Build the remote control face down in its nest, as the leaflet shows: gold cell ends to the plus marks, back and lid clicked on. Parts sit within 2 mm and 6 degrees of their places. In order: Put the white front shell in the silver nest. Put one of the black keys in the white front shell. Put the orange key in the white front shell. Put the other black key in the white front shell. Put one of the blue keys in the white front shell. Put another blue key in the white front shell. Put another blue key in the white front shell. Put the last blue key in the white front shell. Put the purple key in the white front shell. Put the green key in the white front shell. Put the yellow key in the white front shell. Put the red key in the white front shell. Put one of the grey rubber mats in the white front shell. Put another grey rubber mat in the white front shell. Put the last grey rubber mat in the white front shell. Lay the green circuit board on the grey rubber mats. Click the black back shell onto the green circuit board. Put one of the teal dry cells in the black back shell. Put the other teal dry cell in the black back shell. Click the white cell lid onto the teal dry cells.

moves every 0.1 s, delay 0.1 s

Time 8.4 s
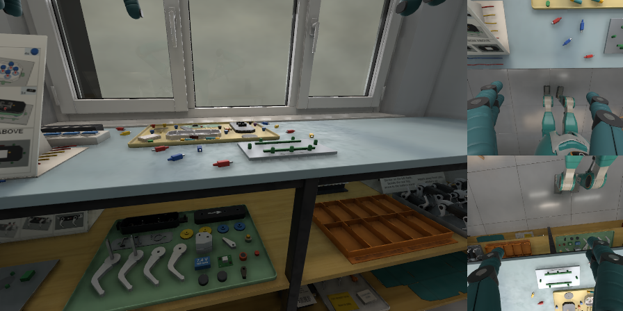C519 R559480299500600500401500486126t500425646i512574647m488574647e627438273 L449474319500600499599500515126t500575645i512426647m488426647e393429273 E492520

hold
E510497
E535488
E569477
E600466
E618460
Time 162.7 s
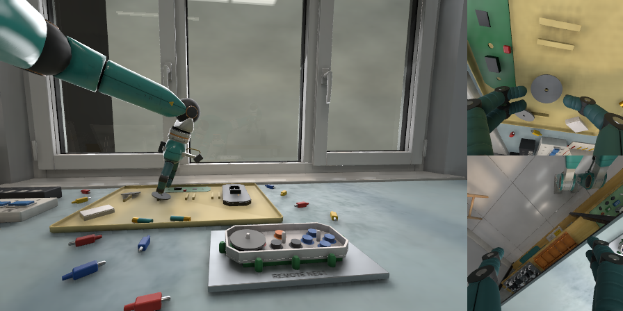C506 R593482243500600500417500556126t500425646i512574647m488574647e626440179 L447532381467594497522504402051t500534632i512467633m488466633e416457333 E534506

hold
hold
L499506499498502499500
L498512497497504498500
L498513497498504499500
L498509499t500497498i500503498m500504498
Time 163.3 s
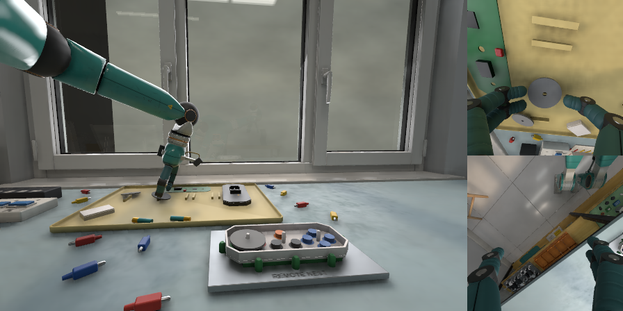C506 R593482244500600500417500556126t500425646i512574647m488574647e626440179 L447536380468595496518501402051t500534632i512467633m488466633e415458333 E534506

L499505500t500498500i500501500m500502500
L499503500t500498498i500503498m500503498
Lt500500501i500501500m500500499
Lt500498499i500502499m500502499
hold
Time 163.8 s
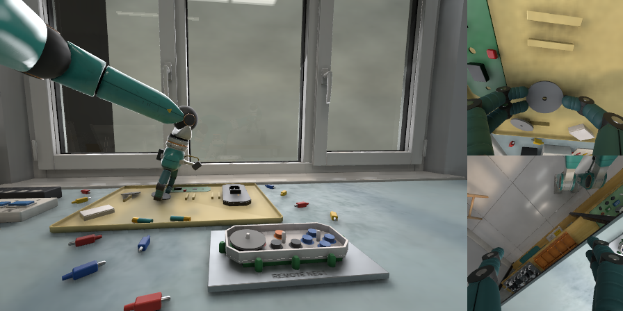C506 R593482244500600500417500556126t500425646i512574647m488574647e626440179 L446538380468595496517501402046t500532631i512469631m488469631e415458333 E534506

hold
Lt500498499i500502499m500502499
Lt500498498
Lt500495498i500505498m500505498
Lt500496499i500505499m500504499
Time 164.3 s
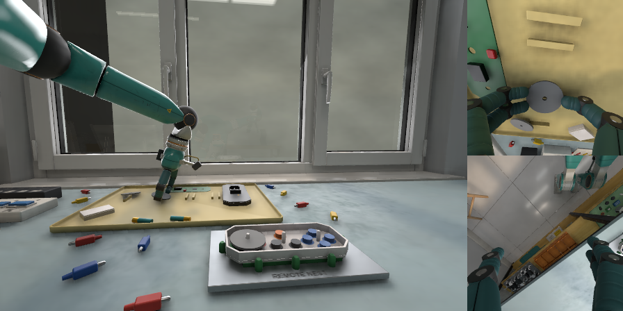C506 R593482244500600500417500556126t500425646i512574647m488574647e626440179 L446538380468595496517501402043t500531629i512470631m488470631e415458333 E534506

Li500504499
hold
L500497500
L500494500
L501492500
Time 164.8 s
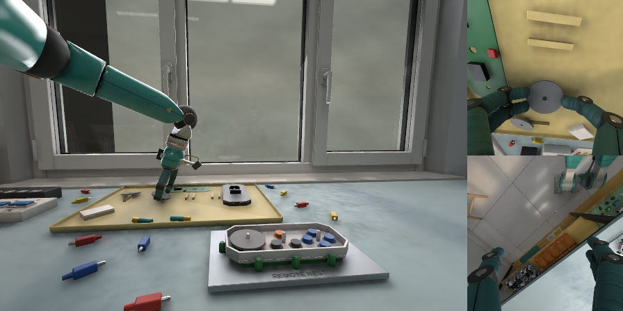C506 R593482244500600500417500556126t500425646i512574647m488574647e626440179 L446537380468595496517501402043t500531630i512471630m488471631e415458333 E534506

L501491500500500499500
L500491500500500495500
L500492500501500491500
L498492500502500486500
L498491500502500483500
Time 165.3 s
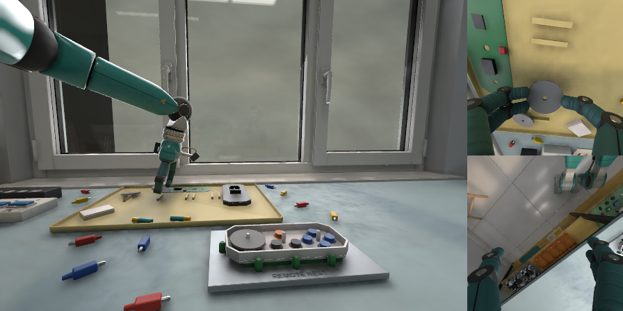C506 R593482244500600500417500556126t500425646i512574647m488574647e626440179 L447533380477597497517501401043t500531630i512471630m488471631e412456330 E534506

L498491500502500484500
L498493500501500487500
L499496500501500492500
hold
hold
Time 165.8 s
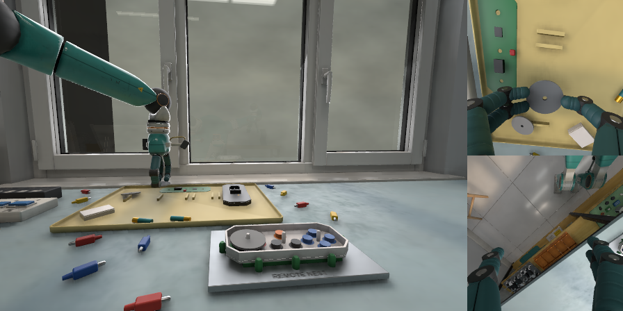C506 R593482244500600500417500556126t500425646i512574647m488574647e626440179 L446529380499600500517500402043t500531630i512471630m488471631e403452323 E534506

hold
hold
hold
L500501499
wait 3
L508496493
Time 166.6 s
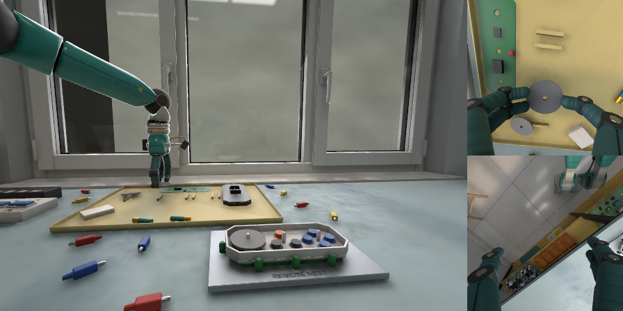C506 R593482244500600500417500556126t500425646i512574647m488574647e626440179 L447530380499600500517500402043t500531630i512471630m488471631e403451323 E534506

L517491485500501500500
L527488477
L534488470499501500500
L541490465499501499500
L545493461500502499500
